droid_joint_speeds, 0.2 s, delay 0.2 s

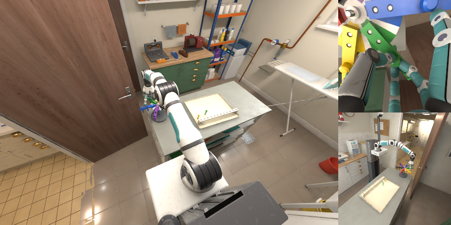R joints -1 65 48 2 66 -30, 791 23 197, 3 4 -100, 87 50 4, 11, tips 0 -12 144, 90 -29 145, 9 12 145, -7 11 145, -90 -30 145. Torso joints 842. Base. Camera 11 158 933, 58 -25 -78, -39 -92 0

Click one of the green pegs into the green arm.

[0.00, -0.02, -0.03, 0.00, 0.06, 0.01, 1.00, 0.000, -0.104, 0.089, 0.000, 0.000, 0.000, 0.060, 0.081, 0.080, -0.058, 0.076, 0.079, 0.000, 0.000, 0.000, 0.000, 0.000, 0.000, 0.00]
